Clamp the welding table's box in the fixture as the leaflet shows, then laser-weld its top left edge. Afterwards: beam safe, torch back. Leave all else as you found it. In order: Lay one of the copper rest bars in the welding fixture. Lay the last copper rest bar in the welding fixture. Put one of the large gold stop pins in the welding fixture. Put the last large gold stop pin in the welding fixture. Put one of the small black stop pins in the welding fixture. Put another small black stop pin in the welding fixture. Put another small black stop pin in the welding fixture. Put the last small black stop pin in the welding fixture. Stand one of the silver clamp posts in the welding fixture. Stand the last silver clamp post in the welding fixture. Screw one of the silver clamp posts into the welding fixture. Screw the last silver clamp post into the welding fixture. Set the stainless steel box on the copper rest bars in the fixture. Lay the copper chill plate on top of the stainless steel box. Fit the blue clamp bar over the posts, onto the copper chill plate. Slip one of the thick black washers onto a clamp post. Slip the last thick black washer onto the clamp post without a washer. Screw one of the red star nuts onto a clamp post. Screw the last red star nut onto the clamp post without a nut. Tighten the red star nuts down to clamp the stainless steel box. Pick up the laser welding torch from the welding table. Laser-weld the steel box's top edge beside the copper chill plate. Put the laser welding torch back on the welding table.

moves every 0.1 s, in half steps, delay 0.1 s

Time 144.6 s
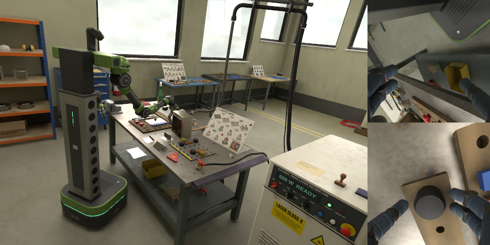C521 R491703786500600499409500458059t500462645i512538647m488538647e421660712 L331694739547569445496564576089t500554645i512447647m488447647e271673682

hold
R500498500
hold
hold
R499498499t500505501i500495500m500495500
hold
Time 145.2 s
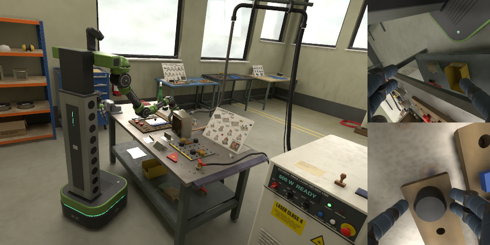C521 R491703786500600500409500458057t500463645i512537647m488537647e421660712 L331694739547569445496564576089t500554645i512447647m488447647e271673682

Rt500505500i500495500m500495500
Rt500505500i500495500m500495500
Rt500505500i500495500m500495500
Rt500505500i500495500m500494500
Rt500505500i500495500m500494500
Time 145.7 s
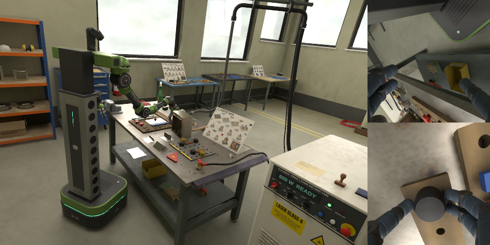C521 R491703786500600500409500458041t500471646i512529647m488529647e421660712 L331694739547569445496564576089t500554645i512447647m488447647e271673682

Rt500505500i500495500m500494500
Rt500501500i500499500m500498500
Rt500513496i500490497m500489497
Rt500526490i500480494m500480493
Rt500534483i500474490m500473489
R499480499t500533485m500473490
R500448497t500532485i500473490m500472490
